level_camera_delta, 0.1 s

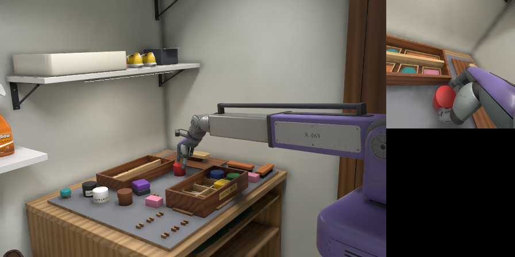R -68 478 1436, -20 98 -7, -34 0 94, 27, tips 16 13 122, 15 75 123, 7 35 85, -8 31 76, -18 32 68. Base. Camera 535, -1 22 98, 100 3 0

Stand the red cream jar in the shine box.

R500499499500500500484t500513498i501488499m500498496r500499496l502499496 B500500500
